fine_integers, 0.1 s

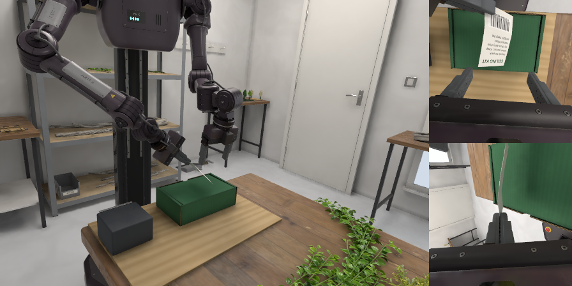R 345 88 169, -13 76 -64, 16 -62 -77, 0. L 450 140 210, -23 -4 -97, -17 99 0, 90. Base. Camera 1177 -292 517, -82 49 -29, 49 87 7
34456,8842,16895,-22522,-2489,637,0,44976,13988,21005,2484,-28948,335,9021,0,0,0

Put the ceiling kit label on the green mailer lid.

34448,8828,16881,-22525,-2490,639,0,44967,13993,21003,2486,-28947,315,9021,10,16,-1
